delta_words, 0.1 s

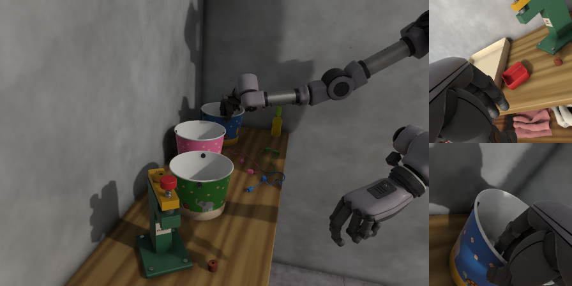R 69 494 1346, -6 99 15, -37 -16 91, 9, tips 15 35 124, 22 61 125, 5 57 125, -12 42 57, -28 39 52. L 281 434 540, -15 99 -4, 96 16 22, 26, tips 15 -27 124, 22 -68 125, 5 -67 125, -11 -40 66, -27 -38 59. Base. Camera 627, 2 41 91, 100 -4 0

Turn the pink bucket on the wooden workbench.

R right 0 open 17t500492500i501509500m500510500r500497507l501498506 L right 0 open 1t500500500i500499500m500500500r500500500l500500500 B500500500
